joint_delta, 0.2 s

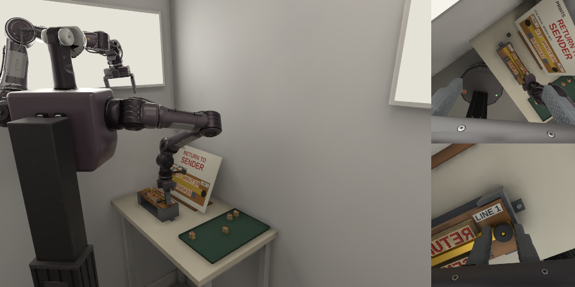R joints 67 64 -105 115 -61 -23 22, 334 -263 94, 0 0 -100, -91 -41 0, 31. L joints 165 0 -131 88 -39 68 -165, 452 -43 613, 13 -9 -99, 9 -99 10, 110. Torso joints 871. Base. Camera -885 -577 738, 96 6 -28, 6 -100 -1

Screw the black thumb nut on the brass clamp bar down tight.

R531497464503511508216500 L500500500499500501500500
